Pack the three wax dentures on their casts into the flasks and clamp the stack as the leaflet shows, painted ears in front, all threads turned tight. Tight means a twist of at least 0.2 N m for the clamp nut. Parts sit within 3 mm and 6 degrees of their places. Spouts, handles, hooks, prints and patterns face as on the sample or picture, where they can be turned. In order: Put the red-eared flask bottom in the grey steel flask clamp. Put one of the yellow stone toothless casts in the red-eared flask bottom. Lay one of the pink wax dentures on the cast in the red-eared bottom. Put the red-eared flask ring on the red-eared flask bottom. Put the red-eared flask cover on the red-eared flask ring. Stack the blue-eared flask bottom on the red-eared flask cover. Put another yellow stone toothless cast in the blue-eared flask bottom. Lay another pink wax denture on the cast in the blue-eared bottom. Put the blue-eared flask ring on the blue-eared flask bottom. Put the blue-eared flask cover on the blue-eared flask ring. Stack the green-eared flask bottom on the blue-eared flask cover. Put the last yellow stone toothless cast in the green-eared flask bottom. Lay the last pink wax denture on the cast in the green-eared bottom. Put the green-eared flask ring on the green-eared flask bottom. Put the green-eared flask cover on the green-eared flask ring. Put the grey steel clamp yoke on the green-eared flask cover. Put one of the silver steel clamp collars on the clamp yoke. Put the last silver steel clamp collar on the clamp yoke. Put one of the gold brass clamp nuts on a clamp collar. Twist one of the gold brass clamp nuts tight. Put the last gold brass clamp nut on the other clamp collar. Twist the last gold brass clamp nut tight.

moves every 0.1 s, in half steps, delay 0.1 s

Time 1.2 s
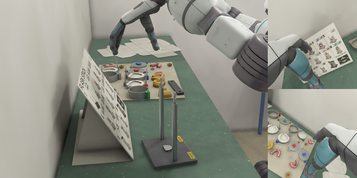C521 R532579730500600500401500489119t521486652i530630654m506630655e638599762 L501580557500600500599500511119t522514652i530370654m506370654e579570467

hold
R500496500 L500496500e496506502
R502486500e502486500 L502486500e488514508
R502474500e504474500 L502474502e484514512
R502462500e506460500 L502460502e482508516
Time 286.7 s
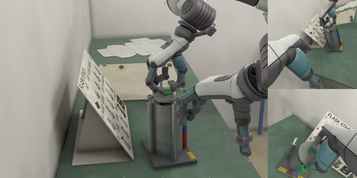C521 R522602508504600495402503478009t524536634i526576637m509556579e544518629 L541590420497597522568519429119t522514652i530370654m506370654e669547378

R500498500
Ri503488493
hold
hold
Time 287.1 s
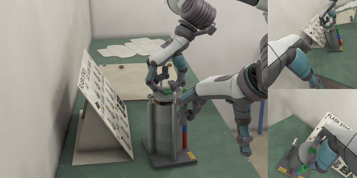C521 R522602508504600495402503478009t524536634i527576637m509556579e544517629 L541590420497597523568519429119t522514652i530370654m506370654e669547378

hold
R502498498
hold
hold
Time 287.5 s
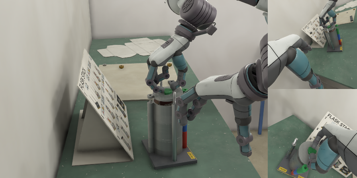C521 R522601508504600495402503478009t524536634i528576637m509556579e544517629 L541590420497597522568519429119t522514652i530370654m506370654e669547378

hold
R500502502494496505500
R500504502491490509500
R500508504493490507500
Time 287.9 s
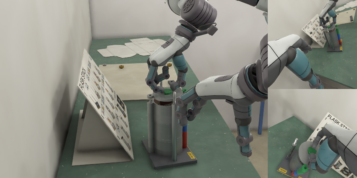C521 R522602508502600493403500477009t524536634i528576637m509556579e544518630 L541590420497597523568519429119t522514652i530370654m506370654e669547378

R500512504496494504500e501506510
R500514502498498502500
R500514498
R500512498
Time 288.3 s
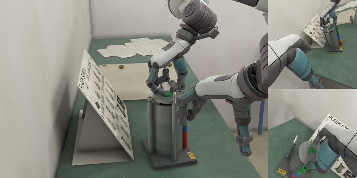C521 R522604508499600490404496473009t524536634i528576637m509556579e544520632 L541590420497597522568519429119t522514652i530370654m506370654e669547378

R500510500
R500504502
hold
hold
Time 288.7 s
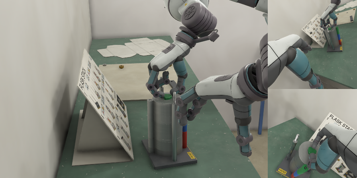C521 R522606508499600490404496473009t524536634i528576637m509556579e543521632 L541590420497597522568519429119t522514652i530370654m506370654e669547378

hold
Rt501507497i500494497
Rt501500500i500499500
Rt500499500i500501500
hold
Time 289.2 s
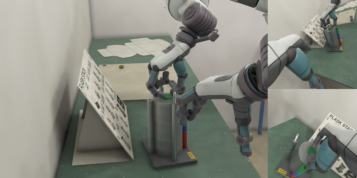C521 R522606508499600490404496473010t524536634i528576637m509556579e543521632 L541590420497597522568519429119t522514652i530370654m506370654e669547378

Rt500498500i500502500
Rt500497500i499505500m500499505
Rt500494500i498508499m500500507
Rt500492500i498509499m499500507
Rm499500507
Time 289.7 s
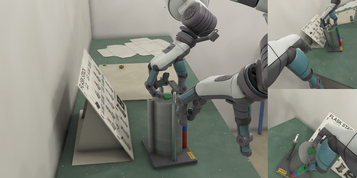C521 R522606508499600490404496473018t524531634i526583636m509555585e543521632 L541590420497597522568519429119t522514652i530370654m506370654e669547378

Rt500498500m500499506
Rt500501500m500499505
Rm500500503
hold
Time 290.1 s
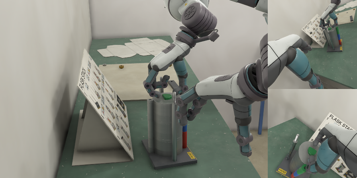C521 R522606508499600490404496473022t524528634i525588636m508554592e543521632 L541590420497597522568519429119t522514652i530370654m506370654e669547378

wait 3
R500494500
R500484500
R500462504
R501438512e520460518
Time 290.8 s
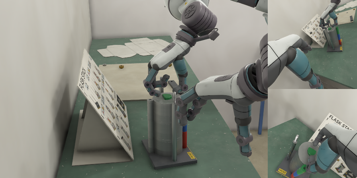C521 R522604508499600490404496473023t524528634i525588636m508554593e544521633 L541590420497597523568519429119t522514652i530370654m506370654e669547378

R501428534e530454541
R502432562e537468569
R503456590e543484594
R502478604e548496602
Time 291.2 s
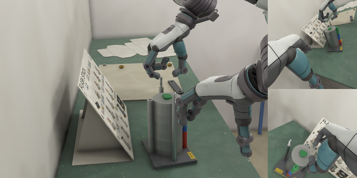C521 R522591515498600490404496473023t524528634i525588636m508554593e549513641 L542590420497597523568519429119t522514652i530370654m506370654e669547378

R501496608502502498500
R501506608502504498500
R502512606504504500500e554520599
R502516606e559522593
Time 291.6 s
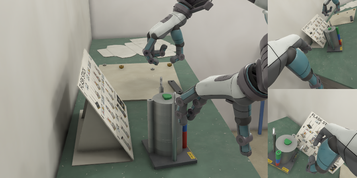C521 R522589538499600490403496474023t524528634i525588636m508554593e560515664 L541590420497597523568519429119t522514652i530370654m506370654e669547378

R502520606504502500500e561530590
R502526606504504498500e563536586
R502532604504504498500e567536584
R502536604504504498500e570542580
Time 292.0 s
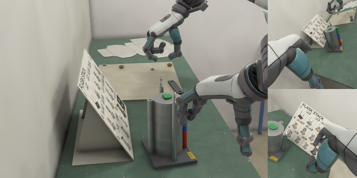C521 R523593560499600492403497476023t524528634i525588636m508554593e573521683 L541590420496597523568519429119t522514652i530370654m506370654e669547378

R506534602504504500500e573542573
R510534602504504500500e579546573
R514532601e587546568
R516534603504502500500
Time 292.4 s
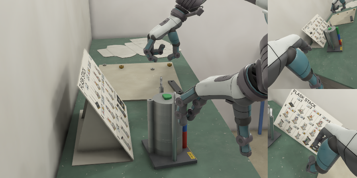C521 R524600582499600495402498478023t524528634i525588636m508554593e589531700 L541590420497597523568519429119t522514652i530370654m506370654e669547378

R520534601504504500500
R522536600504504500500
R526536600504504500500
R530536600
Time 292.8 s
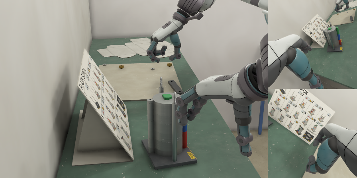C521 R528608604499600497402498481023t524528634i525588636m508554593e610543713 L541590420497597523568519429119t522514652i530370654m506370654e669547378

R532534597504502498500
R534532597504504500500
R537536595504504500500
R539540593
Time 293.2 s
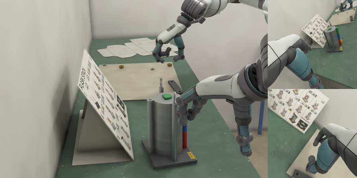C521 R535615625499600499402499483023t524528634i525588636m508554593e634556721 L541590420497597523568519429119t522514652i530370654m506370654e669547378

R534546583502502500500e605550502
R529554570e584546496
R519552546e554528495
R508544521e522514496
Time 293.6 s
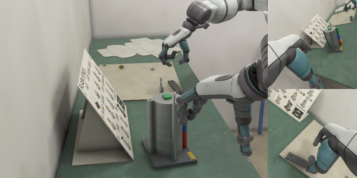C521 R543625643499600500401499484023t524528634i525588636m508554593e657567722 L542590420497597523568519429119t522514652i530370654m506370654e669547378

R500526504
R498510498502500500500
hold
hold
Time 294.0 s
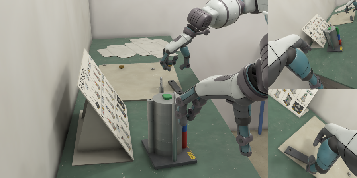C521 R544631646500600501401500484023t524528634i525588636m508554593e660568722 L541590420497597523568519429119t522514652i530370654m506370654e669547378

hold
R500510502
R500526502
R500550500
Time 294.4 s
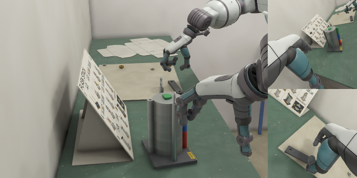C521 R544633646500600501401500484023t524528634i525588636m508554593e660568722 L541590420497597522568519429119t522514652i530370654m506370654e669547378

R500570500e482482502
R500578500e474476503
R500572500
R502554500
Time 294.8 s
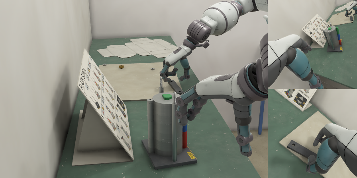C521 R544647646500600501401500484023t524528634i525588636m508554593e656565722 L541590420497597522568519429119t522514652i530370654m506370654e669547378

R500532500
R500514500
R500504500
hold
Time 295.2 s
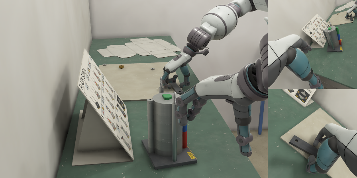C521 R544653646500600501401500484023t524528634i525588636m508554593e653564722 L541590420497597522568519429119t522514652i530370654m506370654e669547378

hold
Rt500504500i500496500
Rt500505500i500494500
hold
Rt500503500i501494500
Ri501494500
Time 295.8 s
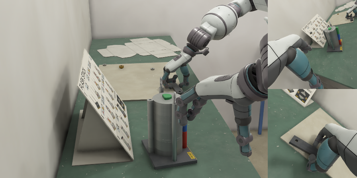C521 R544653646500600501401500484016t524532634i526582636m508554593e653564722 L541590420497597523568519429119t522514652i530370654m506370654e669547378

Rt500497499i500499499
Rt501504497i501494496m500500498
Rt501511495i502489494m500499496
R500500500t502515495i503485493
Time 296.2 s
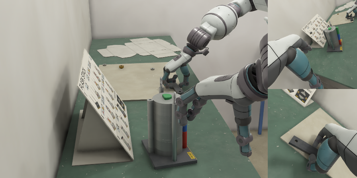C521 R544653646500600501401500484013t524533632i526579635m508554592e653564722 L541590420497597522568519429119t522514652i530370654m506370654e669547378

Rm500500496
R500496500t501516494i503483492m500500496
R500492500i503482492m500500496
R500478500m500500496
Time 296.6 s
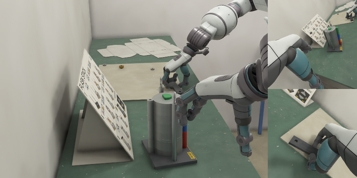C521 R544653646500600501401500484012t524534633i526579635m508554586e653564722 L541590420497597522568519429119t522514652i530370654m506370654e669547378

R500458500
R500452500m500500496
R500458498
R500472500m500501497
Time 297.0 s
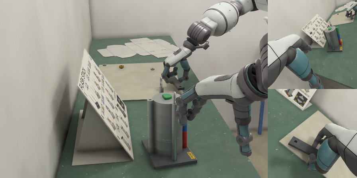C521 R544646646500600501401500484012t524534634i527578636m509554582e656564722 L541590420497597523568519429119t522514652i530370654m506370654e669547378

R500486500
hold
hold
hold
R500486500
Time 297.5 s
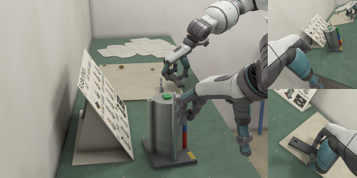C521 R544643646500600501401500484012t524534634i527578636m509555579e657564722 L541590420497597522568519429119t522514652i530370654m506370654e669547378

R500470498
R495444488
R492426477
R482420456
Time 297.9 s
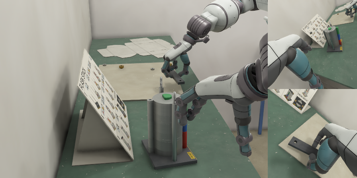C521 R544638646500600501401500484012t524534634i527578636m509555579e657564722 L541590420497597522568519429119t522514652i530370654m506370654e669547378

R473424434
R466436417
R461448411500498500500
R463456407
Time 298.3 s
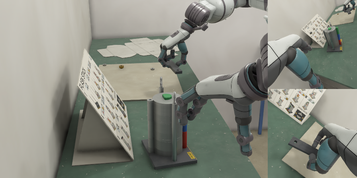C521 R538622633500600501401500484012t524534634i527578636m509555579e643560722 L542590420497597522568519429119t522514652i530370654m506370654e669547378

R467458405
R470458402e376454466
R470458402500498500500e383450457
R472456402e387448451
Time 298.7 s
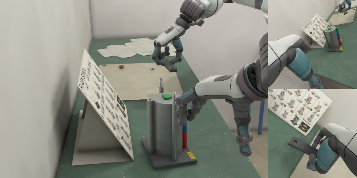C521 R531614613500600501401500483012t524534634i527578636m509555579e617551717 L541590420497597522568518429119t522514652i530370654m506370654e669547378

R478458402e390454442
R482456401500498500500e397450438
R484458401e403454435
R488458399e407456429
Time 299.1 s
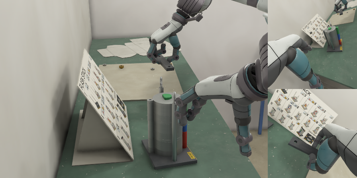C521 R526605592500600501402500482012t524534634i527578636m509555579e593541705 L541590420497597522568518429119t522514652i530370654m506370654e669547378

R490456398e412454422
R492458400498498500500e422454417
R494456400t502517492m500501499e430454418
R498460398e431456410
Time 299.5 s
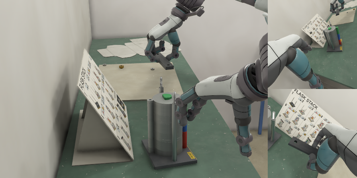C521 R523596571500600501402500481012t524534634i527578636m509555579e574531688 L541590420497597522568518429119t522514652i530370654m506370654e669547378

R500464398500498500500e435460408
R500470396e438464400
R500476394e442470399
R499480392e446476397
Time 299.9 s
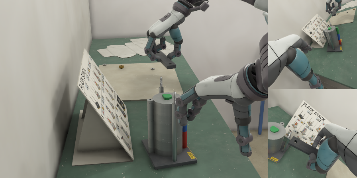C521 R523589549500600501402500480013t524534634i527578636m508556579e560523669 L541590420497597522568518429119t522514652i530370654m506370654e669547378

R500486394498498502500e453478394
R498492394e457484392
R498500396e461490393
R499510404e466500403
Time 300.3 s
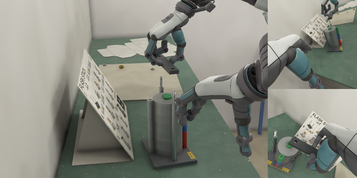C521 R522587526500600501402500480013t524534634i527578636m508556579e549518646 L541590420497597522568518429119t522514652i530370654m506370654e669547378

R500520418e474504416
R501526450
R500520478
R500512498
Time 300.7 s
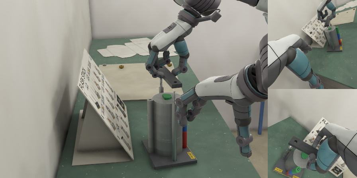C521 R522591508500600501402500479013t525534634i527578636m508556579e543518628 L541590420497597522568519429119t522514652i530370654m506370654e669547378

hold
hold
hold
R500502498500500498500
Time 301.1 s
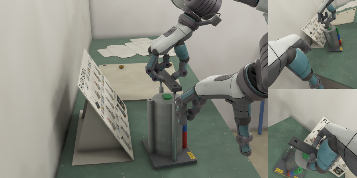C521 R522593508499600500402499479013t525534634i527578636m508556579e543520628 L541590420497597522568519429119t522514652i530370654m506370654e669547378

R498508500500502498500
R498512500
R500514502498502498500
R502514500
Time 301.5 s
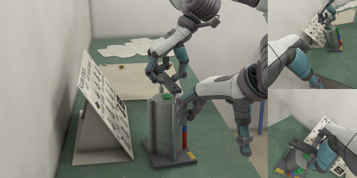C521 R522595508500600500402500480013t525534634i527578636m508556579e542521627 L541590420497597523568519429119t522514652i530370654m506370654e669547378

R500516500
R500518500
R500520500
R502520500e498506496
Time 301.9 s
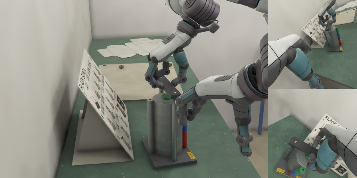C521 R522599508501600499402501481013t525534634i527578636m508556579e541524627 L541590420497597522568519429119t522514652i530370654m506370654e669547378

R500518500e498506496
R500514500e498506498
R500510500e498506500
Re500502496
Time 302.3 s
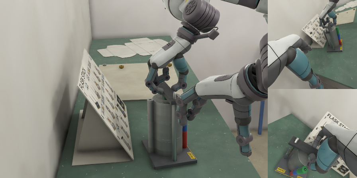C521 R522603507501600499402501481013t525534634i527578636m508556579e541526627 L541590420497597522568519429119t522514652i530370654m506370654e669547378

hold
hold
R500500502t502513495i502487494
Rt500504498i500495498
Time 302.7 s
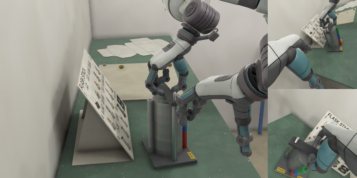C521 R522604507501600499402501481013t525534634i527578636m508556579e540526627 L541590420497597523568519429119t522514652i530370654m506370654e669547378

Rt500499500i500501500
hold
R500500500t500499500
Rt500499500i500501500
Rt500496500i500503499
Rt500492501i499508499m500499504
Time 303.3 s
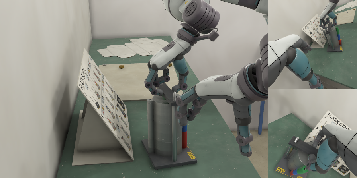C521 R522604508501600499402501481016t524532634i527581636m508556579e541526627 L541590420497597522568519429119t522514652i530370654m506370654e669547378

Rt500493500i499508499m500498508
Rt500498499i499505500m500498509
Rt500502499i499501500m500500508
Rm500501506
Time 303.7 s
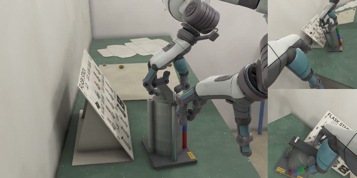C521 R522604508501600499402501481025t524526634i525589635m508554587e541526627 L541590420497597522568519429119t522514652i530370654m506370654e669547378

Rt500502500
Rm500500502
R500498500
R500488500
R500472502
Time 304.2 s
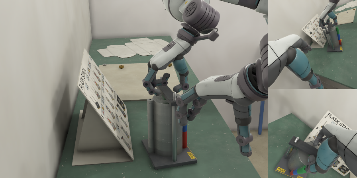C521 R522604508501600499402501481023t524528633i525589635m508554592e541526627 L541590420497597522568519429119t522514652i530370654m506370654e669547378

R501450514
R501434534e522462538
R500436564e531464569
R499454591500498500500e537480595
